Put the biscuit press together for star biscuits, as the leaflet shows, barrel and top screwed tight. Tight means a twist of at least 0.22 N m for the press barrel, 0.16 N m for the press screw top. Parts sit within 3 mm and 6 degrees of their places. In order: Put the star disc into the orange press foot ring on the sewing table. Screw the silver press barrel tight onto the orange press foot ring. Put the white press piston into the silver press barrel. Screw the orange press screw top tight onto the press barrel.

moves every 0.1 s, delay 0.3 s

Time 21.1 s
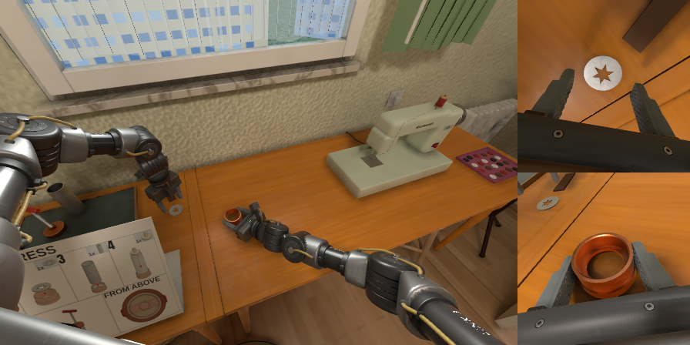C546 R471674360428537558563500578064e569623284 L415669369500600500551500586066e387564323

L502508497
L502516497
L502521497
L501519497
L501512498
L500506498
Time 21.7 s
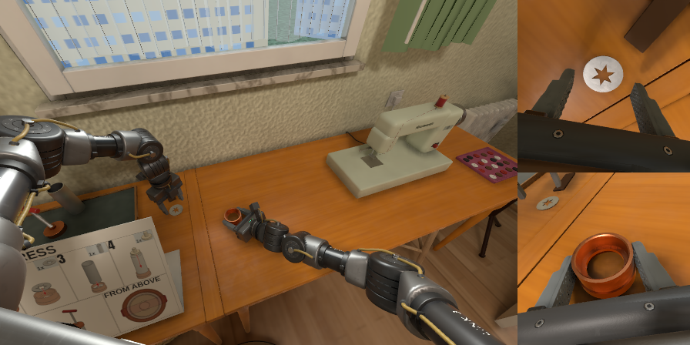C546 R471674360428537558563500578064e569623284 L415672369500600500551499586066e388566323

hold
L500501498
L500501498500501500474
hold
hold
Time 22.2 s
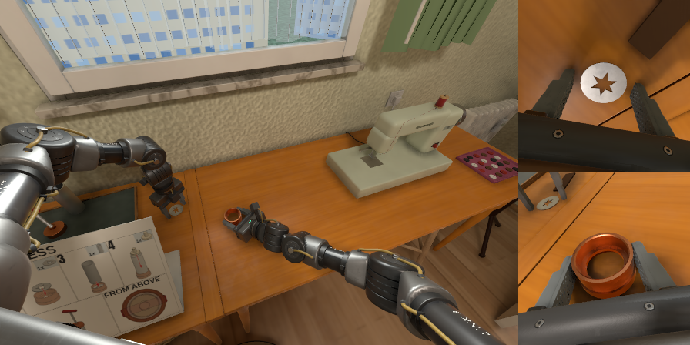C546 R471674360428537558563500578064e569623284 L415678369500600500551500586066e389570323

hold
hold
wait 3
L501496499
L503489498
L510474497e509484507
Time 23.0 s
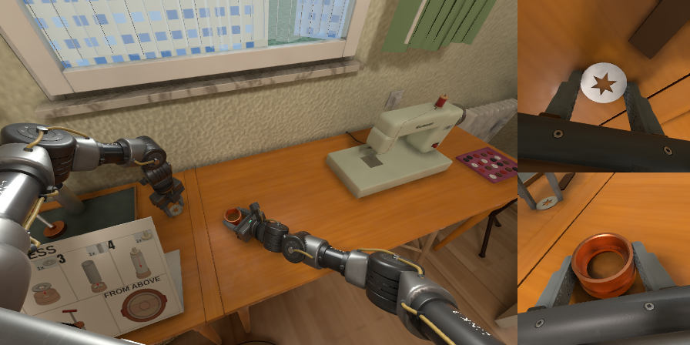C546 R471674360428537558563500578064e569623284 L415678368500600500552500585050e390570323

L521462494500501500500
L539457492500503501500
L553463489499504501500
L564477488499504501500
L569490487499504500500
